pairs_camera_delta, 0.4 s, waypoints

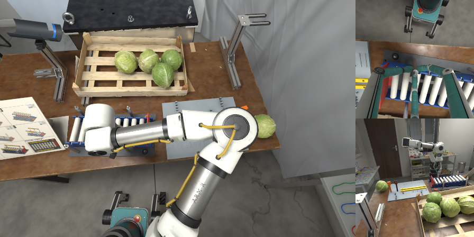R -242 121 758, -6 41 91, -94 -32 9, 10, tips 0 -11 198, 10 6 198, -9 5 198. Base. Camera 868, 3 -41 -91

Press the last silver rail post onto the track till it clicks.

position x=-1 y=+6 z=+11 rotation rx=+0.4 ry=-0.1 rz=+0.6 grip=+16 thumb thumb_x=+0 thumb_y=+21 thumb_z=-9 index index_x=-31 index_y=-18 index_z=-17 middle middle_x=+30 middle_y=-17 middle_z=-16 | base forward=+0 left=+0 turn_left=+0.0
